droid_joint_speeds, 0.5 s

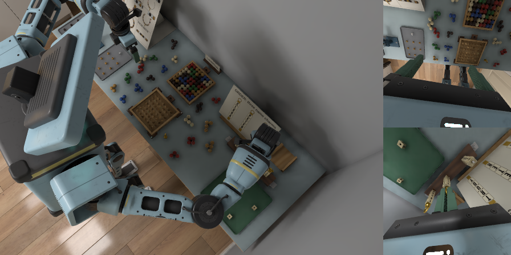R joints 85 48 -69 70 76 -91 -134, 563 -407 148, 0 0 -100, 45 89 0, 4. L joints 107 47 -79 122 98 -100 75, 382 193 292, 0 0 -100, 0 -100 0, 110. Torso joints 487. Base. Camera 215 -527 1310, 17 29 -94, 82 -57 -3

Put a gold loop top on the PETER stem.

[-0.04, -0.02, 0.02, -0.04, -0.01, 0.02, 1.02, 1.00, 0.00, 0.00, 0.00, 0.00, 0.00, 0.00, 0.00, 0.00, -0.001, 0.000, 0.000, 0.000]
